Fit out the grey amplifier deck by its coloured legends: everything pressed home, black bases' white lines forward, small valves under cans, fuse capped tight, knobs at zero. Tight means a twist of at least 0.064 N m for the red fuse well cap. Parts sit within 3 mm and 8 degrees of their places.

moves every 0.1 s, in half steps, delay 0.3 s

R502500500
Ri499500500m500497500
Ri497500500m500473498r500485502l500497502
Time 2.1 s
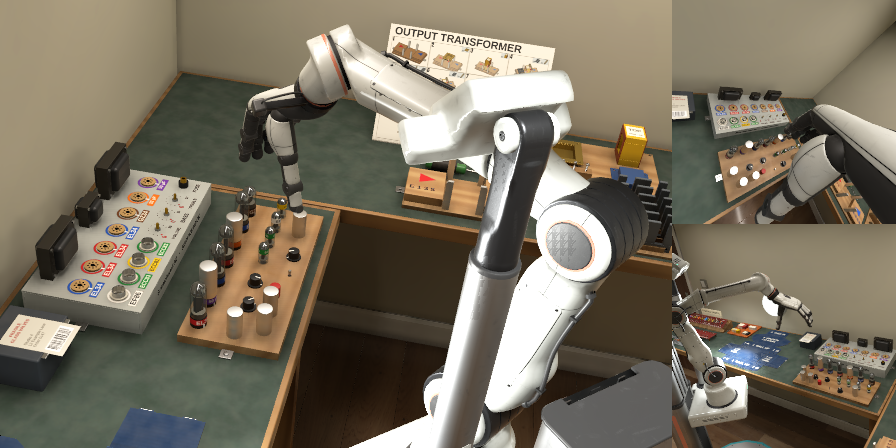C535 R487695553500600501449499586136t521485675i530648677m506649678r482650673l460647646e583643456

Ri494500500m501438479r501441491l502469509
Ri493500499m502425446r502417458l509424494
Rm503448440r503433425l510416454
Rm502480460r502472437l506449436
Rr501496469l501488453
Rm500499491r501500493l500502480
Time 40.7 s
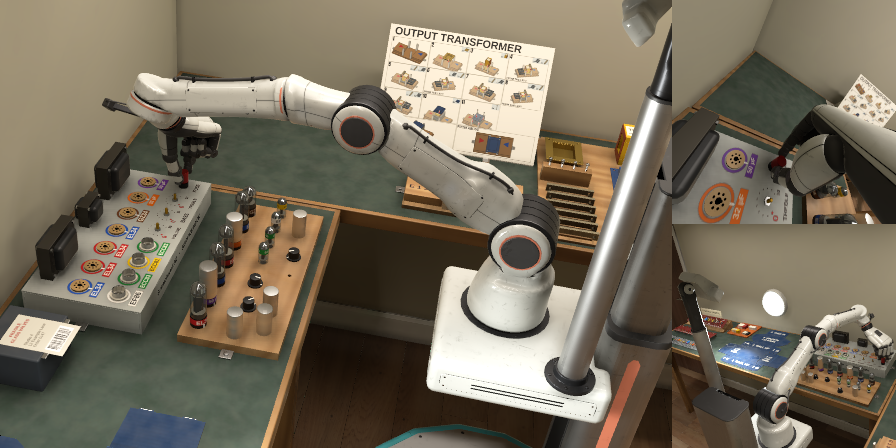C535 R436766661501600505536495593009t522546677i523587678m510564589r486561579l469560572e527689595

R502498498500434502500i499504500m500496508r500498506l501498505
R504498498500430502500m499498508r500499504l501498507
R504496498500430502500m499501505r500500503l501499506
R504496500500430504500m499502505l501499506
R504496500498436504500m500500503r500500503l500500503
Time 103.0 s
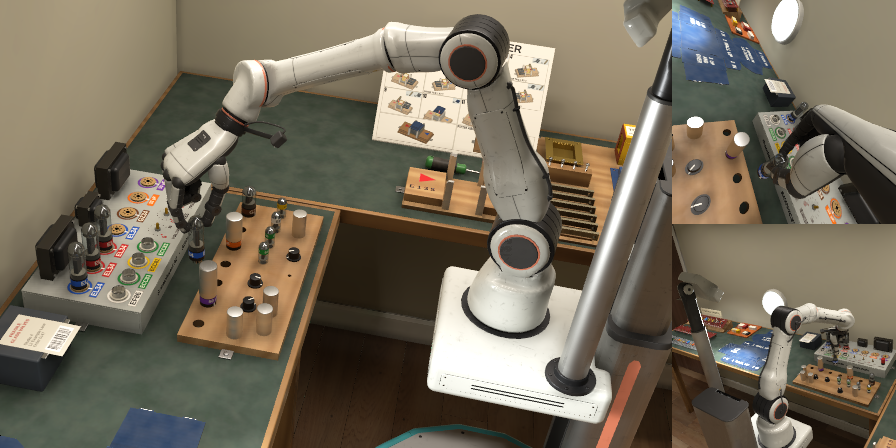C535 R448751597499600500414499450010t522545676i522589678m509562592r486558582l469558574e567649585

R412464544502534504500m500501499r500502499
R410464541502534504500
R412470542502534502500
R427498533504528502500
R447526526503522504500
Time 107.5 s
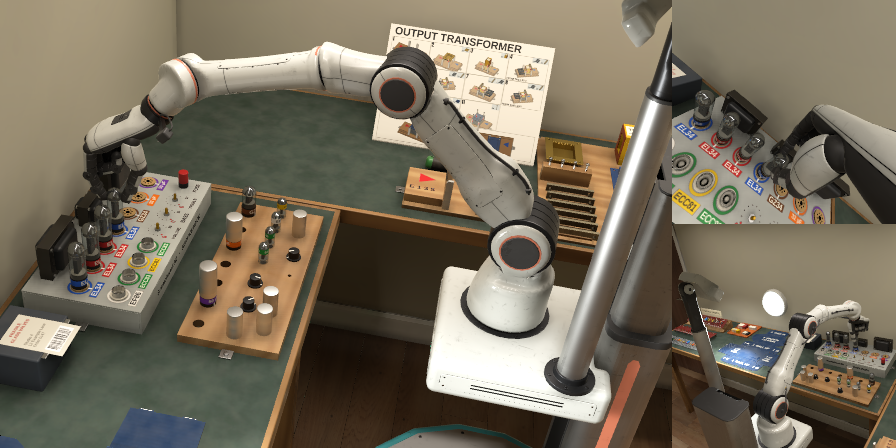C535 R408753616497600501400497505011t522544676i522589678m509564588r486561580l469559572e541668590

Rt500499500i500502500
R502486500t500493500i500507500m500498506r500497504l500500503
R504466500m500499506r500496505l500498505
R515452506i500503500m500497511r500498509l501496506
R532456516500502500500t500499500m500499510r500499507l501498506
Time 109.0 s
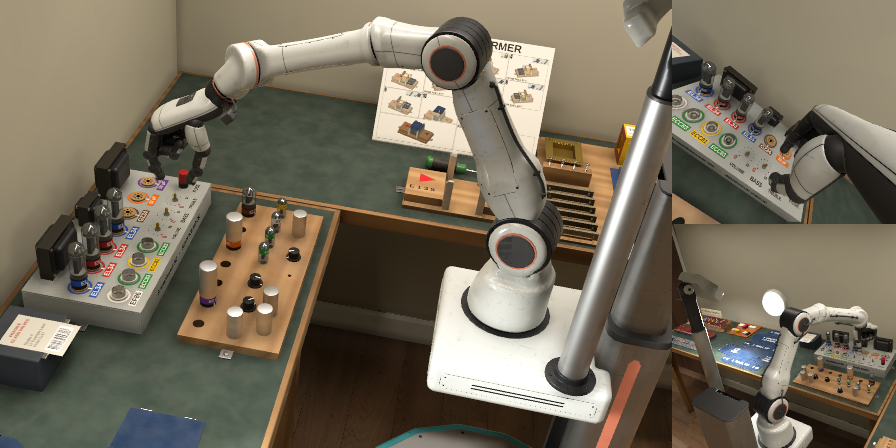C535 R438749633496600501401496510024t521535676i522598678m509562605r486557594l470555585e563652591

R583520544500504498500
R581520544500504498500
R570526539500504496500
R553530529
R529538514500502498500
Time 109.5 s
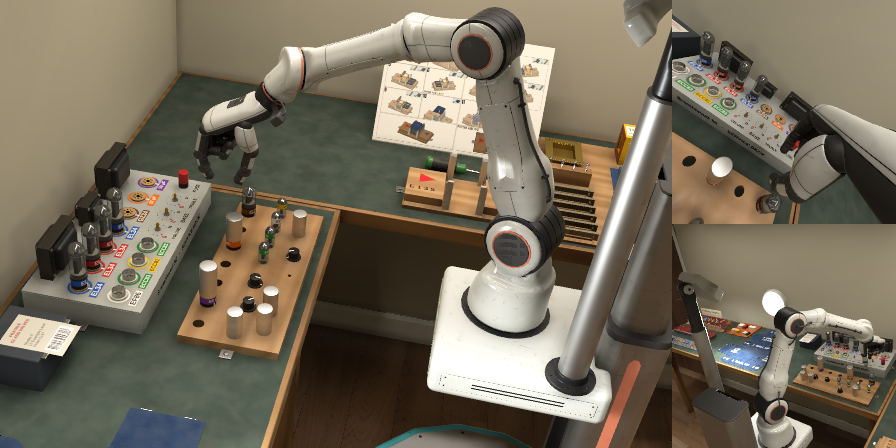C535 R464756647497600501401497515024t521535676i522598678m509562605r486557594l470555585e576647592

R510542503
R500540498500500498500
R500532498
R502518500
hold
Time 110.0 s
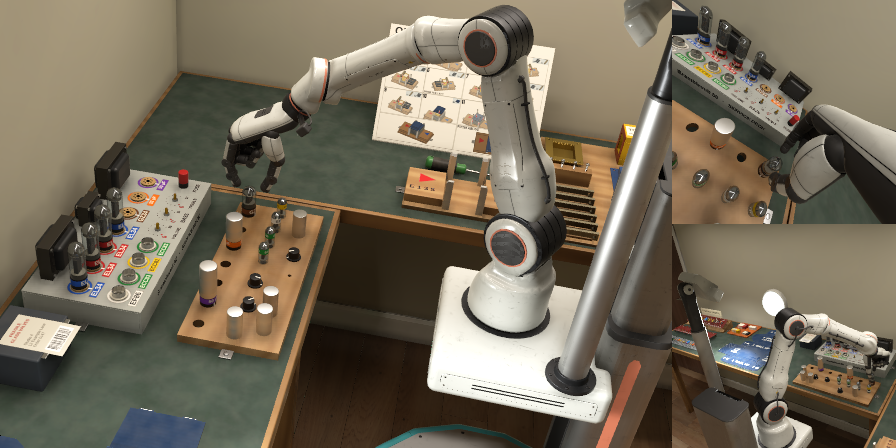C535 R473765652498600501402498518024t521535676i522598678m509562605r486557594l470555585e576647594

hold
hold
R500498498t500504501i500495500
R498498498
Rt500504500i500495500
Rt500506500i500495500
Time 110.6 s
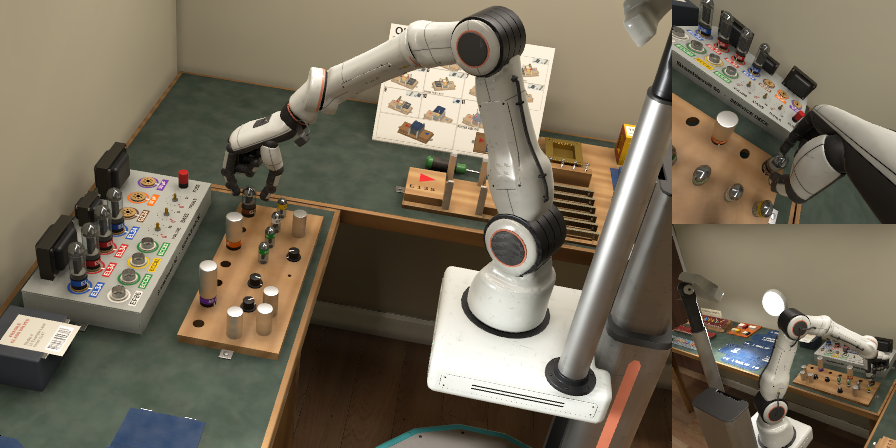C535 R473769653499600501402499517024t521535676i522598678m509562605r486557594l470555585e574649596

Ri500495500
Rt500505500i500494500
Rt501508498i501491498m500500499r500500499l500500499
Rt502524492i504475491m500500496r500501496l500501497
Rt504540484i507461483m500499495r500500496l501500496
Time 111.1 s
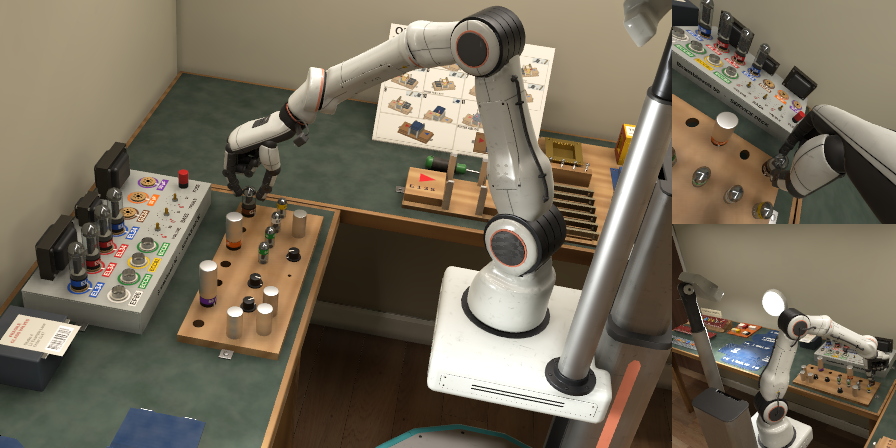C535 R473769652499600501402499517014t521542677i522591679m509562605r486557594l470555585e574649596

Rt505544481i508459480m500500495r500500496l501501496
Rt505545481i508457480m500500495r500500496l501501496
R502494500m500500496r500500496l501501496
R502480500m500500496r500501496l501501497
R500462498m500500496r500501496l500501497
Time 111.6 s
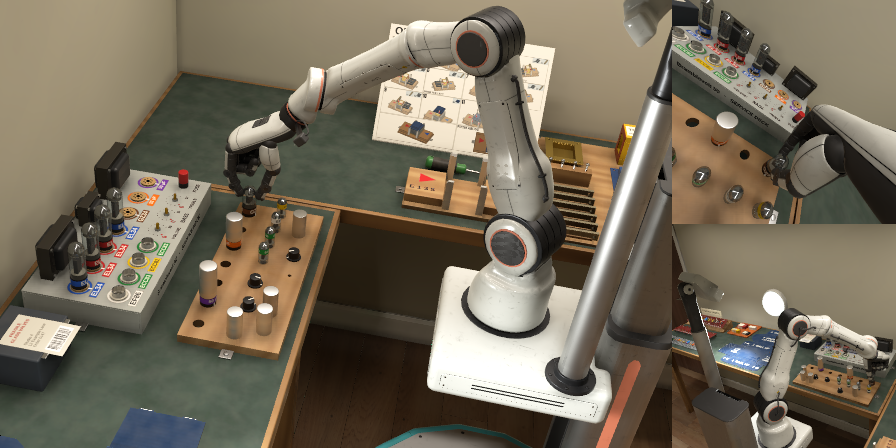C535 R473769652499600501402499517010t521544676i522588678m509562600r486557590l470556581e574649596

R493442495500498500500m500500496r499501496l500501497
R479434491500496500500t507545481m500500496r499501496l500501497
R452446484500494500500m500501496l500501498
R428466475500490500500r500502498l500501498
R415482470500488500500
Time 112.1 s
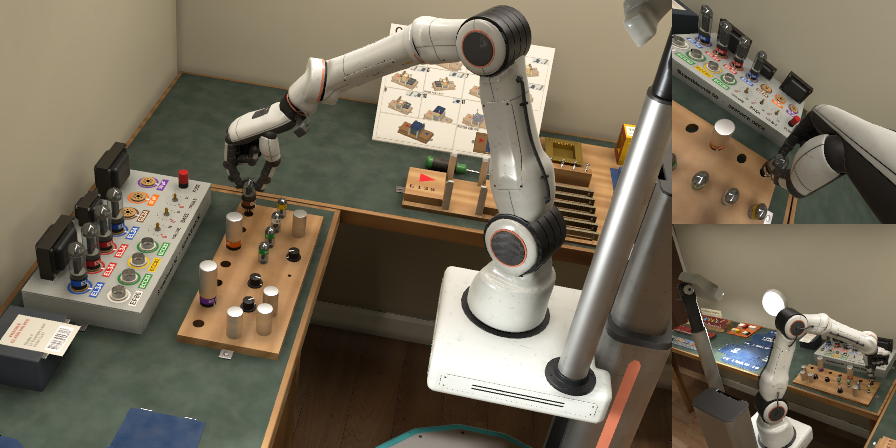C535 R472762652498600501401498517010t520544676i523588678m510562594r486558583l470558575e576647594

R411488469500488500500
R409492469500488502500m500501499r499502499
R407492469500488502500
R409492469500488502500
R409490469500488504500
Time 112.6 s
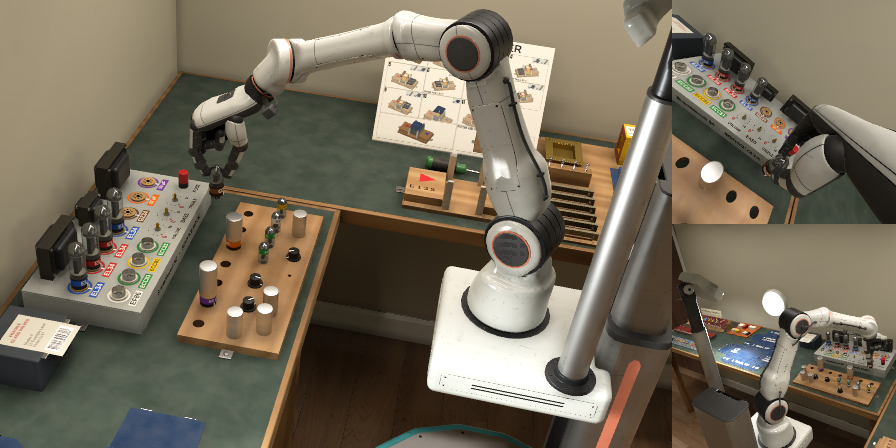C535 R453753646499600501400499508011t520544676i523588678m510563590r486560580l469559572e567651595

R411490469500488504500
R411492469500488504500
R419494472500490504500
R432496478500490504500t508545481
R456506485
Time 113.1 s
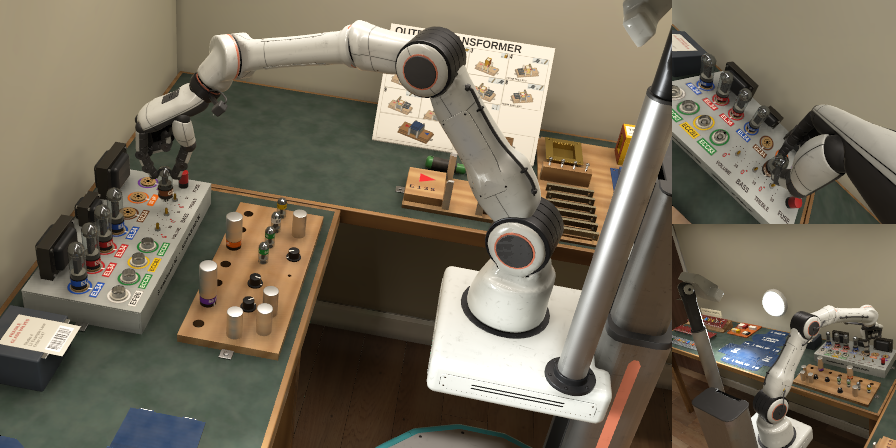C535 R427751637500600500400500496011t520544676i523588678m510564589r485561579l469559572e550662598

R479518493500498502500
R494514497
hold
hold
R502498500500500502500
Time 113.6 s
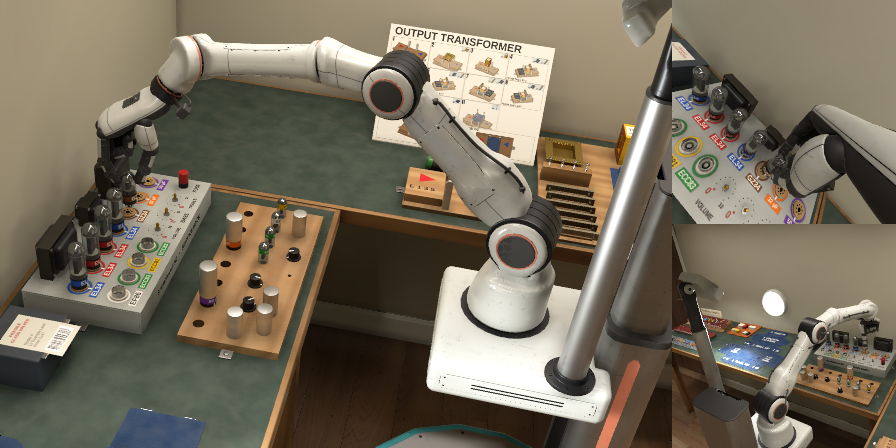C535 R411753632500600500401500489011t521544676i523588678m510564589r485561579l469559572e538674600

hold
hold
R502498500500504502500
R502498500500508502500
R502498500500510502500
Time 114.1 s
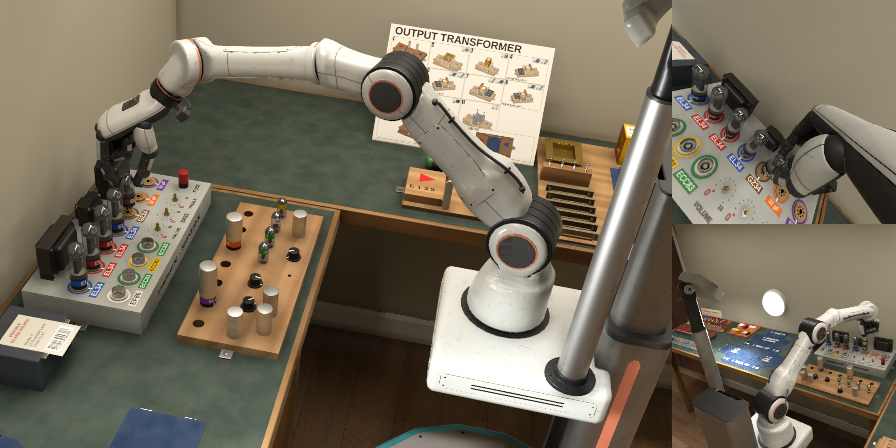C535 R411754632499600500401499489011t521544676i523588678m510564589r485561579l469559572e539674600

R502500500500508502500t509545481
R502504500500506502500
R502510500500504500500
R502514500
R502514500
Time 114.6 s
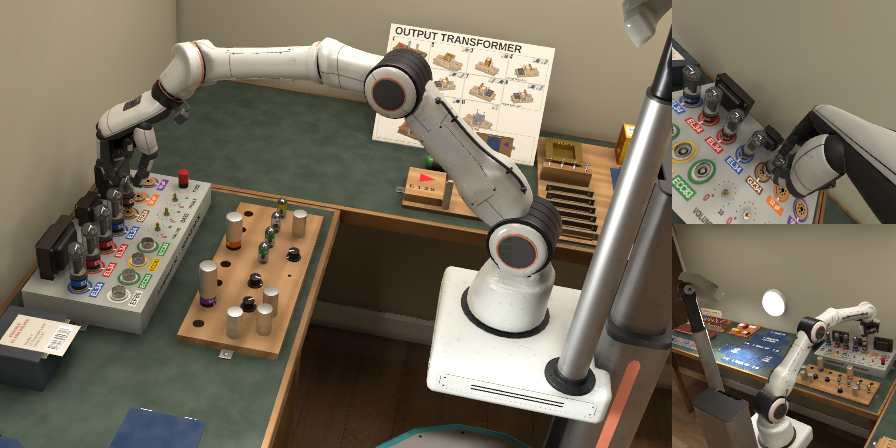C535 R411754632497600500400497496011t522544677i523588678m510564589r485561579l469559572e540672599

R502508500
hold
hold
R502500498500496502500
R502504498500494502500
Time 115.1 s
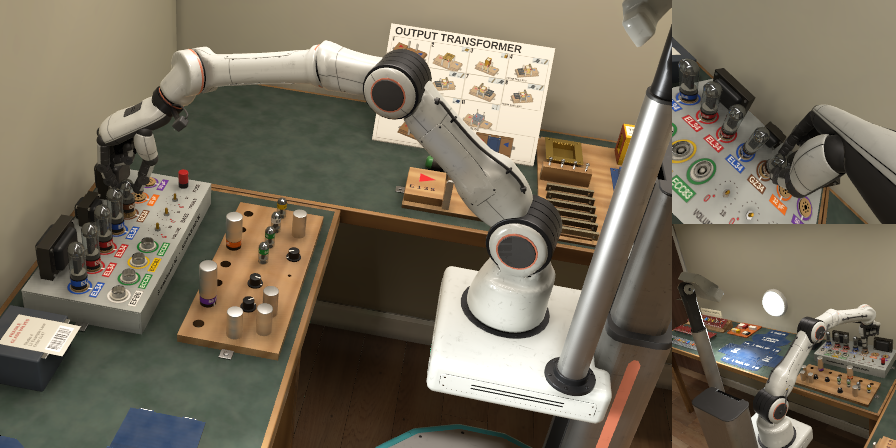C535 R411757632497600500400497497012t523543677i523588678m510564589r485561579l469559572e539673599

R502514500500496500500
R502524500500498500500
R502528500
R504538498
R502538498t504544481
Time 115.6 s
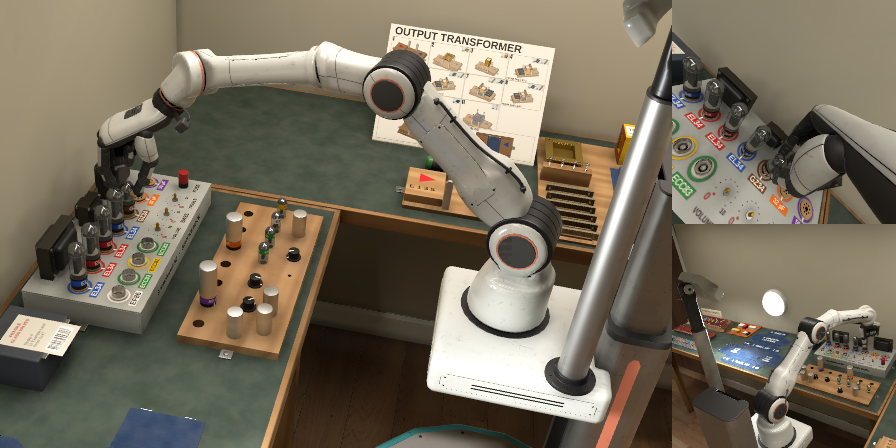C535 R411759632497600500400497494011t523544677i523588678m510564589r485561579l469559572e539674599

hold
hold
hold
R504522500
R504510500
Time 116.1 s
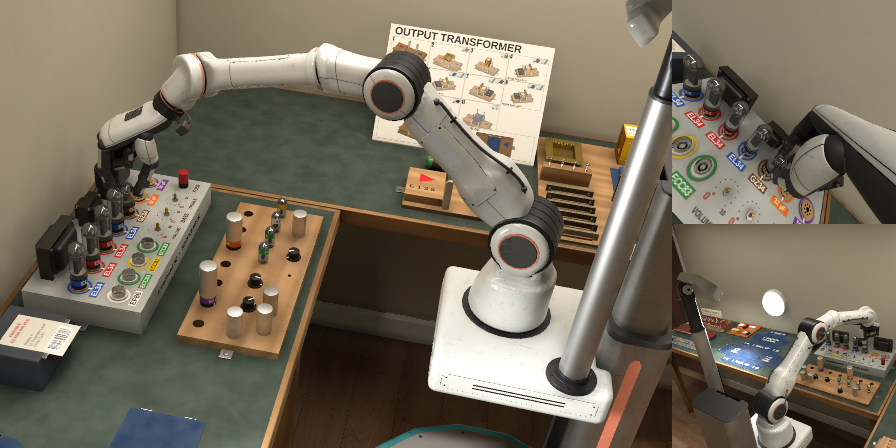C535 R411759632496600500400496494011t522544676i523588678m510564589r485561579l469559572e539674599

R502498500
R502490500
R504488500
hold
hold
R502490500t503534488i505466487
